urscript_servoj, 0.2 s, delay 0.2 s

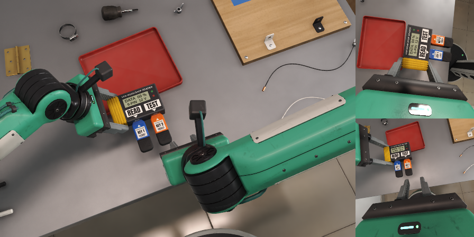R joints 110 -11 -94 116 -107 77 -80, 343 216 980, 44 29 -85, 54 -84 -1, 30. L joints 109 100 -112 133 98 -62 153, 400 375 905, 27 -42 -87, -84 -54 0, 65. Torso joints 558. Camera 128 186 1740, 32 7 -94, 22 -98 1
servoj([1.9266, -0.1953, -1.6368, 2.0209, -1.8742, 1.3505, -1.4042]) # right
rq_move(185) # right
servoj([1.8940, 1.7527, -1.9594, 2.3228, 1.7090, -1.0863, 2.6627]) # left
rq_move(105) # left
set_torso([0.558])

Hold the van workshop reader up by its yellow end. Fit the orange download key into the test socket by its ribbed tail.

servoj([1.9248, -0.1954, -1.6395, 2.0181, -1.8734, 1.3495, -1.4072]) # right
rq_move(93) # right
servoj([1.8905, 1.7354, -1.9599, 2.2944, 1.7213, -1.0780, 2.6470]) # left
rq_move(128) # left
